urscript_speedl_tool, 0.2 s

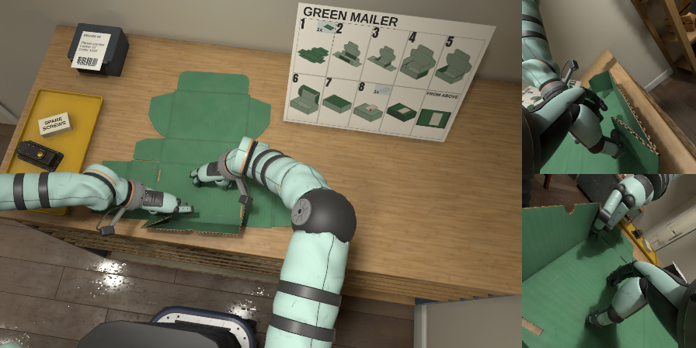R -111 935 316, 2 100 1, -99 2 14, 60, tips 13 3 104, 18 76 105, 4 75 105. L -191 904 236, 17 99 0, -99 17 -1, 25, tips 13 -14 90, 13 -66 92, 5 -37 62. Base. Camera 950, 0 94 35, 100 0 0

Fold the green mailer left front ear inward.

speedl(in_tool([0.000, 0.000, 0.000, 0.00, 0.00, 0.00]), a=5) # right
rq_move(47) # right
set_thumb([0.000, 0.000, 0.000]) # right
set_index([0.000, 0.000, 0.000]) # right
set_middle([0.000, 0.000, 0.000]) # right
speedl(in_tool([-0.001, 0.002, 0.001, 0.00, 0.00, 0.00]), a=5) # left
rq_move(177) # left
set_thumb([0.007, 0.003, 0.003]) # left
set_index([0.000, 0.000, 0.000]) # left
set_middle([0.000, 0.000, 0.000]) # left
set_base([0.000, 0.000, 0.00])
